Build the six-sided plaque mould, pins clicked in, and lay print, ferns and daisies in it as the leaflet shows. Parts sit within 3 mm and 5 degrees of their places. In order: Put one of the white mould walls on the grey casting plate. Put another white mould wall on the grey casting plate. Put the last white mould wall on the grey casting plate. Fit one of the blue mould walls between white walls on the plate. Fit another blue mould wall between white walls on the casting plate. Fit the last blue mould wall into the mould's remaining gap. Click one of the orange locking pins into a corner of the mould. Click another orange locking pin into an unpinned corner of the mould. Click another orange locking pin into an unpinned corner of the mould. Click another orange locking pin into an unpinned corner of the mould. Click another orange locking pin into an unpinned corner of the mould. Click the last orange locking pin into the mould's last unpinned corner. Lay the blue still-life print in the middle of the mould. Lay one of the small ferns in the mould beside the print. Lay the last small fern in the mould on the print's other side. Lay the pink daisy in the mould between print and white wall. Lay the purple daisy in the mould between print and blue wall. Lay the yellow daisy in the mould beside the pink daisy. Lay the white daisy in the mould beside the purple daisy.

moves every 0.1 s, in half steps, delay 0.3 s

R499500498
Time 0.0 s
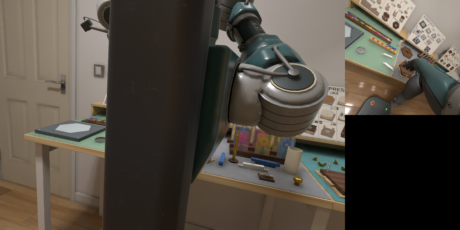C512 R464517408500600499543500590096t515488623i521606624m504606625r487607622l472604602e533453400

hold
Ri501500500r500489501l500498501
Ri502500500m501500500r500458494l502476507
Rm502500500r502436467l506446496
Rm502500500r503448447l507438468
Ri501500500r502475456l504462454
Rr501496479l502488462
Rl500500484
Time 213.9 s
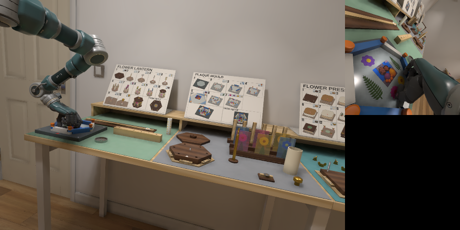C512 R385578479516598486599484501018t517524607i517570608m506543574r490540566l478540559e413485470

R512418503501502502500
R533422513504502503500r500501500
R561444526508506503500
R588470540511508504500
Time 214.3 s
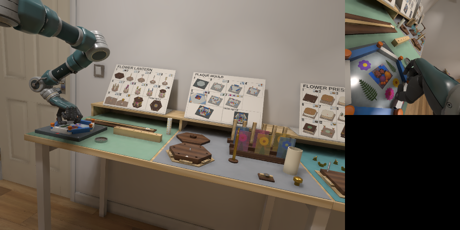C512 R385568479516598486599484501018t517524607i517570608m506543574r490540566l479539559e417476469

R606490549511510504500
R611496551513510505500
R613498550515510504500
R613498550515510504500
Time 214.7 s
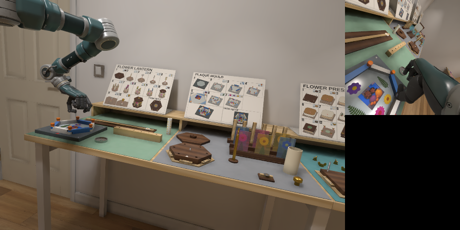C512 R403558487511599492599488495018t517524607i517570608m506543574r490540566l479539559e431467461

R614498552515510504500
R614498552515508504500e544510452
R613498550516508501500e537518458
R614498548516510501500
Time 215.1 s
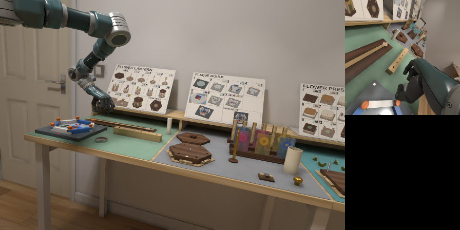C512 R424558497508600500599492487018t517524607i517570608m506543574r490540566l479539559e442465451

R611498551517510503500
R611500551515510504500
R601512545514510502500
R583530538513508500500
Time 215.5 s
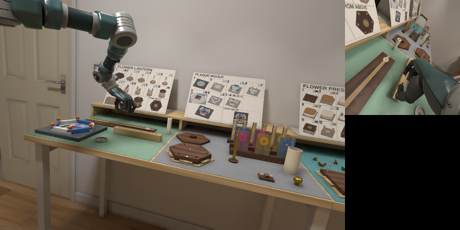C512 R451558510506599511598497479018t517524607i517570608m506543574r490540566l479539559e448467444

R555556527509504500500
R527578514504502500500
R505580506
R496564502
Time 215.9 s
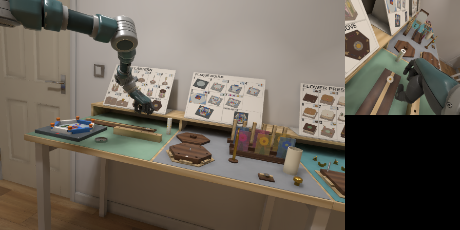C512 R470564519505598519596500473018t517524607i517570608m506543574r490540566l479539559e447474445

R493536499502500499500
R494514496
hold
hold
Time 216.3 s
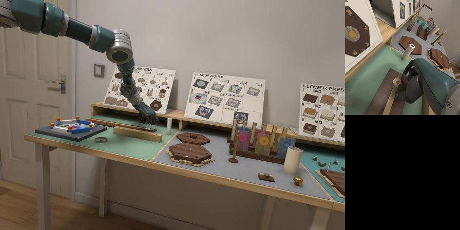C512 R471577520505598519596501473018t517524607i517570608m506543574r490540566l479539559e443482448

hold
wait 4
R496502502502494499500
R498508505502488499500
R501514506499486498500
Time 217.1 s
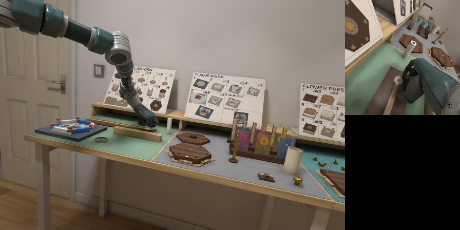C512 R471578520505598520596501473018t517524607i517570608m506543574r490540566l479539559e443483449

R499516507500488500500
R497512504502492499500
R500506500
hold
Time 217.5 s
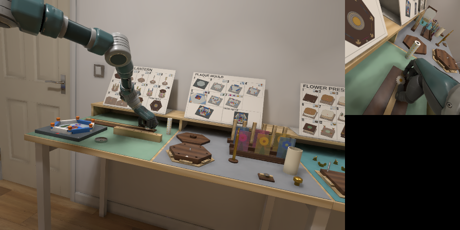C512 R471581522503598521598501482018t517524607i517570608m506543574r490540566l479539559e442484449

hold
Rt500503500i500497500
Rt501505500i501495500
R496504497
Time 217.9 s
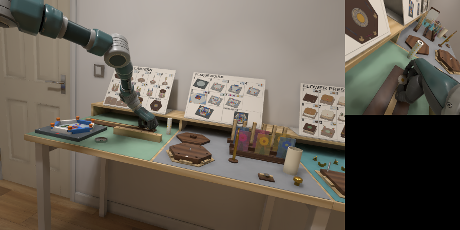C512 R471582522504598521599500483017t517524606i517569608m506543574r490540566l479539559e442485449

Ri500497500
Rt500499500i500499500
Rt499500500i500497499m500500498r500500498l500500498
Rm500500497r500500497
Rt500502500i501497499m500500497l501500497
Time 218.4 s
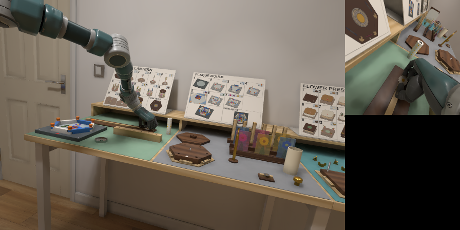C512 R471582522504598521599500483013t518527606i517566608m506543574r490540566l479539559e442485449

R496502495m500500497r500500497
Rm500500497r500500497l501501498
hold
hold
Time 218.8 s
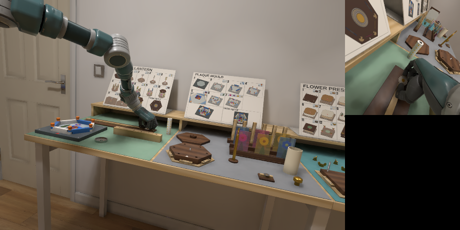C512 R471582522504598521599500483013t518527606i518566608m507543571r490540563l479539557e442485449

R498494496i500496499m500501499r500501498l500501499
R496480497
R496448497t499501499i500497499r500501499l500500499
R492420497
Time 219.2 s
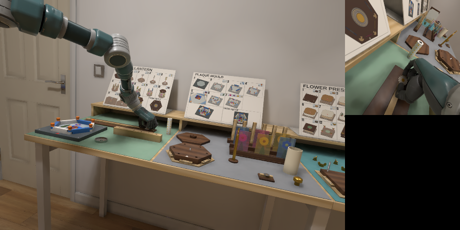C512 R471581522503598521599500483013t518527607i518566608m507544568r490541560l479540555e442485449

R472412491504502498500
R445424487505506496500
R410452479508510494500
R383480474511512490500
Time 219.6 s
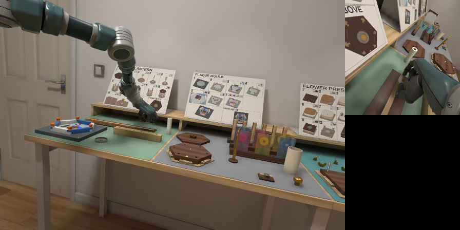C512 R467566521505597523598500482013t517527606i517566608m507544568r490541560l479540554e447476445

R368496470513512489500
R364502470515512489500i501496499e466508541
R363504468514514487500
R361504469512514488500
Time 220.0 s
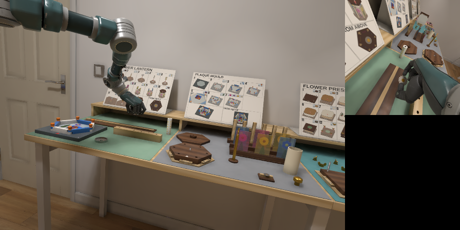C512 R448561517512595529597495475013t517527606i517566608m507544568r490541560l479540554e446472446

R361504469512514488500
R363504468512514488500
R365506469512514488500
R373514472510512489500e404534555
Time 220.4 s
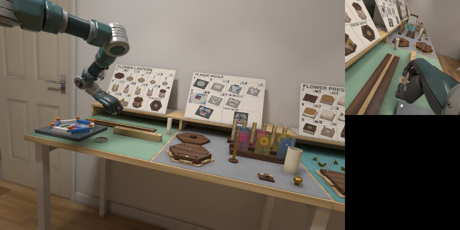C512 R420561511524590536593490465013t517527607i518566608m507544568r490541560l479540554e435476457

R401532479508510489500e410534543
R432548484505506493500e428540526
R466552490
R489540496
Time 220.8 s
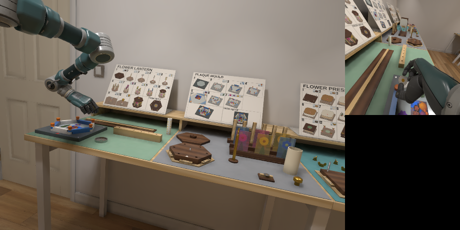C512 R396564506535585541589485456013t517527607i518566608m507544568r490541560l479540554e416484468

R499522498500500500500
hold
hold
hold
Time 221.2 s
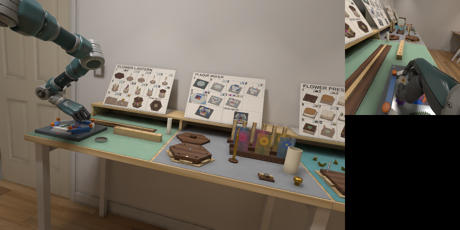C512 R392573504536584541588484455013t517527607i518566608m507544568r490541560l479540554e410491469

R497502499502508504500
R497506499504516509500
R499510498508524512500
R500514500508526512500
R499518498504520509500
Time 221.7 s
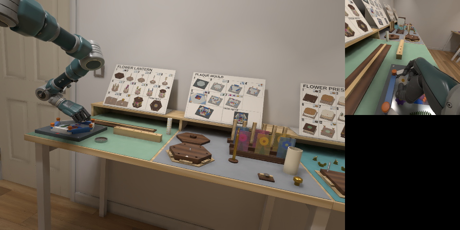C512 R392574504536584540585488450013t517527607i518566608m507544568r490541560l479540554e411492469

R497520499
R497516499
R497512499
hold
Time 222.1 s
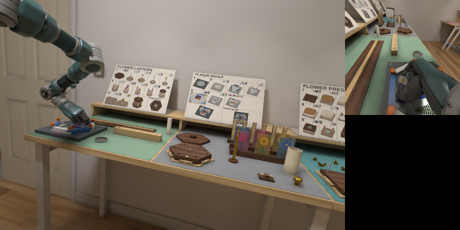C512 R392577504536585538578495438013t517527607i518566608m507544568r490541560l479540554e411495468

hold
hold
Rt500501500i500498499
Rt501500500i500499500
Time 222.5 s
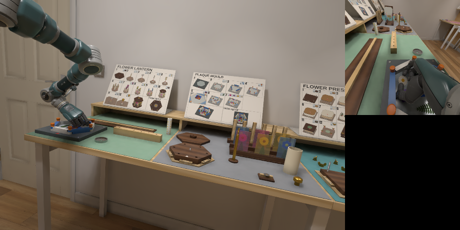C512 R392579504536585538578495438013t517527607i518566608m507544568r490541560l479540554e410496467

Rt500499500i500501500
Rt500498500i500502500
R497498499502502499500t499497500i500503500
Ri499504500m500500503r500500502l500500502
